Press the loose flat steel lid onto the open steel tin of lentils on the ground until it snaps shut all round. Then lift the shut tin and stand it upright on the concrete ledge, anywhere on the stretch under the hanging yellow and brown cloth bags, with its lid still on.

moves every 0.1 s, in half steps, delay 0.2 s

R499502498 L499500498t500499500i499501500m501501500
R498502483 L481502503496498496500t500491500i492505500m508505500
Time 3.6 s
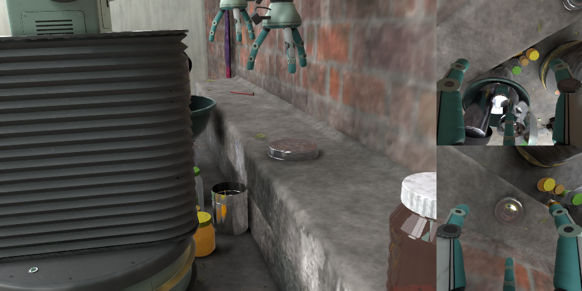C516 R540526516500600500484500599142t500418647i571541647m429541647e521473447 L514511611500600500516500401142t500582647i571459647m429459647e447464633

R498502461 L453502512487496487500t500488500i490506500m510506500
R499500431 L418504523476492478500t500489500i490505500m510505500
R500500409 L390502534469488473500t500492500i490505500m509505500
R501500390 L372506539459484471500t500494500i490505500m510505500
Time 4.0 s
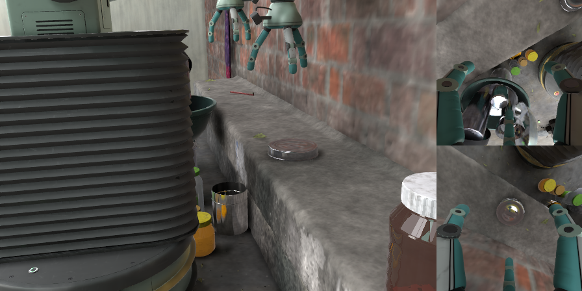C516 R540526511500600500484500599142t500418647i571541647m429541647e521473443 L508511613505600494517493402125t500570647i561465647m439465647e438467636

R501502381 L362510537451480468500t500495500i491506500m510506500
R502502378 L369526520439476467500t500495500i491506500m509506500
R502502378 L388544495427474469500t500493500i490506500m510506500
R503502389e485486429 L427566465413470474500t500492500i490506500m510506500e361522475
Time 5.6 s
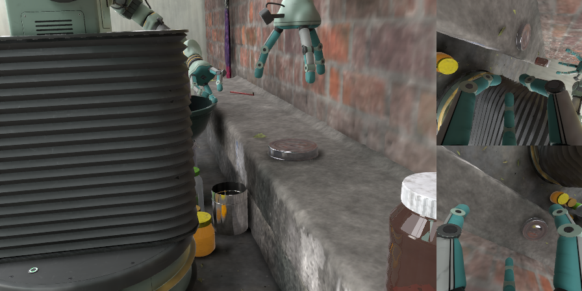C516 R541526472500600500484500599142t500418647i571541647m429541647e514472407 L494556585534553422576436489034t500527647i521488647m479488647e419480639

L489624427509470545500t500489497i491505496m509505496
L487628437518464540500t500503503i511494505m489494505
L487632446525454537500
L491626460534446532500
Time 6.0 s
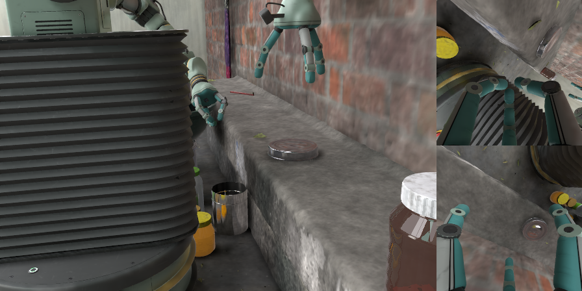C516 R541526472500600500484500599142t500418647i571541647m429541647e514472407 L494578571528564429592461502012t500518644i510494643m490494643e437490635

L494620474539440530500e595518458
L496606493546436526500i501499500m499499500e592522452
L494598510553434525500e580534449
L487588529557432525500e554546456
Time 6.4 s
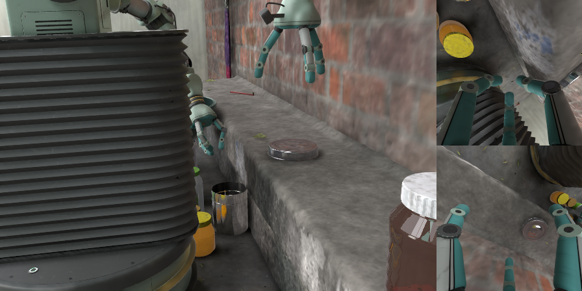C516 R541526472500600500484500599142t500418647i571541647m429541647e514472407 L493596566534579448594475522030t500523647i520489647m480489647e447495630

L481580547561428528500e531564458
L484568562559424529500e517566463
L490560574554418532500e524556459
L500554576542412531500
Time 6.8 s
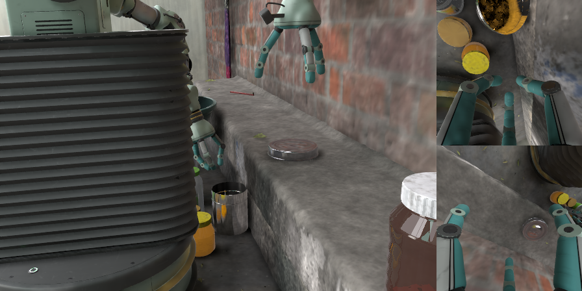C516 R541526472500600500484500599142t500418647i571541647m429541647e514472407 L492610571533594488583477550030t500523647i520489647m480489647e457503623

L507550572527406527500
L508552561510402524500
L507558550492402520500
L505560538479408512500
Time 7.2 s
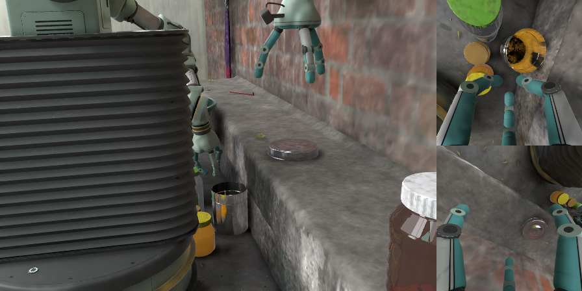C516 R541526472500600500484500599142t500418647i571541647m429541647e514472407 L491619584514597521555475579030t500523647i520489647m480489647e461513615

L503560530471418505500
L504554527470432497500
L504548527470444493500
L505534524478458491500
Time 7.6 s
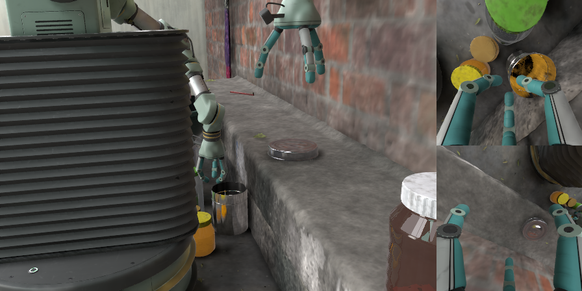C516 R541526472500600500484500599142t500418647i571541647m429541647e514472407 L491629590497599513511487599030t500523647i520489647m480489647e462517612

L503520516
hold
hold
hold
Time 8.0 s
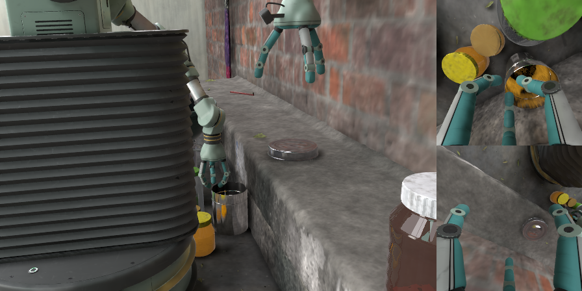C516 R541526472500600500484500599142t500418647i571541647m429541647e514472407 L492634593500600501488499599030t500523647i520489647m480489647e457520614

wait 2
R497502499 L500504500
L500506500
hold
L499504498
hold
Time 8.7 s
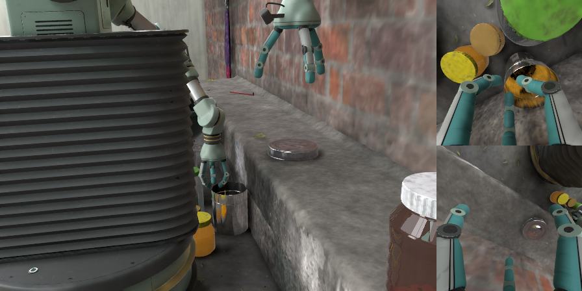C516 R541526472500600500484500599142t500418647i571541647m429541647e514472407 L492634593500600501488499599030t500523647i520489647m480489647e457520614

hold
hold
L503520501
L504538500497500499500
L507556501
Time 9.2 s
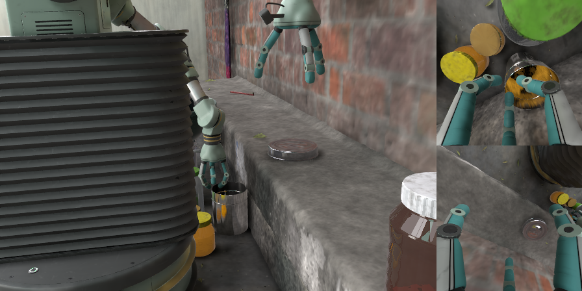C516 R541526472500600500484500599142t500418647i571541647m429541647e514472407 L492634593500600501488499599030t500523647i520489647m480489647e457521613

L508560503
L507554501
L505540502t500495500i497502500m503502500
L502526499t500494500i496502500m504502500
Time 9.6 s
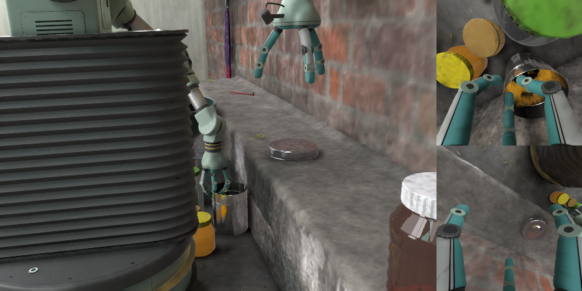C516 R541526472500600500484500599142t500418647i571541647m429541647e514472407 L493643593500600499488501599030t500523647i520489647m480489647e458528607

Lt500494500i496502500m504502500
Lt500494500i496502500m504502500
Lt500494500i496503500m504502500
Lt500494500i496503500m504503500
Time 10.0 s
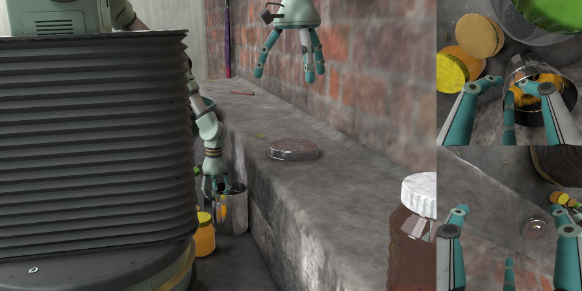C516 R541526472500600500484500599142t500418647i571541647m429541647e514472407 L493646593500600499488501599019t500516647i516491647m484491647e458530605

Lt500494499i496503500m505503500
Lt500493499i495502500m505503500
Lt500494500i495502500m505503500
L500502500t500495500i495503500m505503500
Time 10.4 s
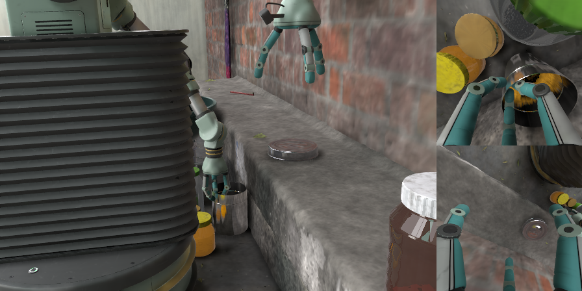C516 R541526472500600500484500599142t500418647i571541647m429541647e514472407 L493646593500600499488501599009t500510647i512494647m488494647e458530605

Lt500499499i500501499m505503499
Lt500493496i492505495m507504496
Lt500481489i478513484m520511485
Lt500472481i467519472m531517472
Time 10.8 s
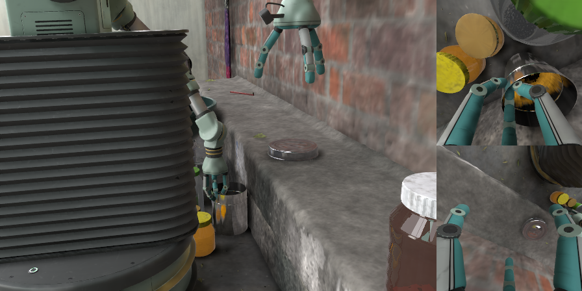C516 R541526472500600500484500599142t500418647i571541647m429541647e514472407 L493646593500600499488501599003t500508648i510494648m492496647e458530605

Lt500472480i467520470m531518471
Lt500478486i474517479m524514480
Lt500479486
L504502503
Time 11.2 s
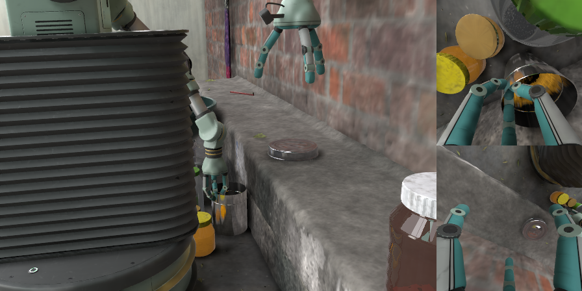C516 R541526472500600500484500599142t500418647i571541647m429541647e514472407 L493646593500600499488501599000t500505646i508494646m495496646e458530605

hold
L504502503
L504502503
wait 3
L496500493
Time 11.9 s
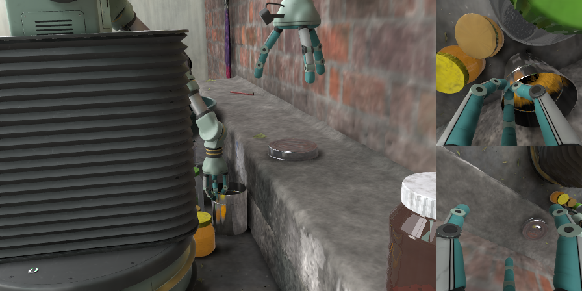C516 R541526472500600500484500599142t500418647i571541647m429541647e514472407 L493646593500600499488501599000t500505646i508493647m494496646e458530605

L492498484
L482498469
L475498454e504482513
L471500445
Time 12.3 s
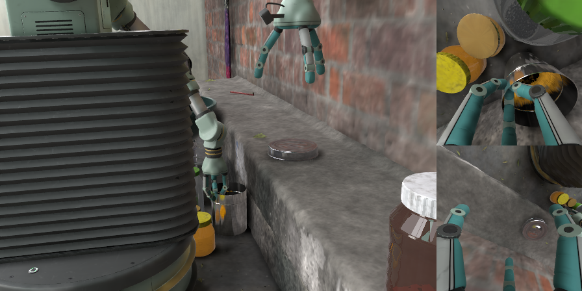C516 R541526472500600500484500599142t500418647i571541647m429541647e514472407 L492646591500600499488501599000t500505646i508494647m494497646e458530605

L471500445t500477485i473518477m526515478
L476504456t500478486i474518479m525514479
L482506469t500476484i472519476m528515476
L489506483t500474481i469521472m530517472
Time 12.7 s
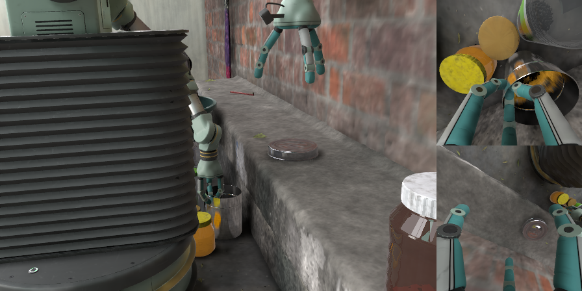C516 R541526472500600500484500599142t500418647i571541647m429541647e514472407 L488646584500600499488501599000t500505646i508493646m494497646e458529605

Li470520473m529516473
Lt500477485i474518478m526514478
Lt500478485i475518479m525514479
Lt500479486i475518480m525513480
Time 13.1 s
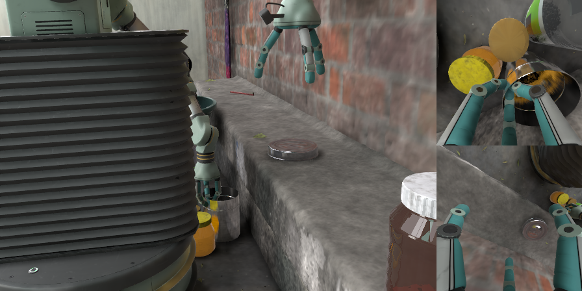C516 R541526472500600500484500599142t500418647i571541647m429541647e514472407 L486646581500600499488501599000t500505646i508494646m494497646e457530605

hold
hold
Li475518480m525513479
hold
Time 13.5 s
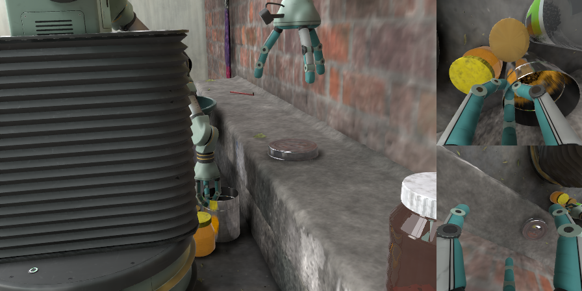C516 R541526472500600500484500599142t500418647i571541647m429541647e514472407 L486646581500600499488501599000t500505646i508494647m494497646e457530605

hold
hold
hold
hold
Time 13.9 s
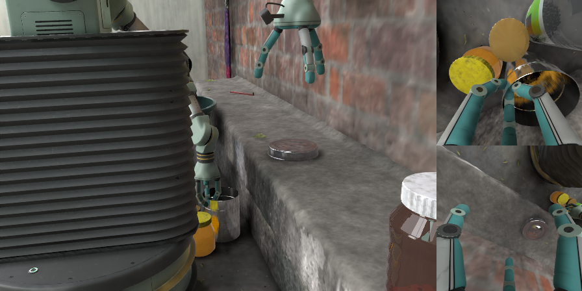C516 R541526472500600500484500599142t500418647i571541647m429541647e514472407 L486646581500600499488501599000t500505646i508494647m494497646e457530605

Li476518480
hold
hold
hold
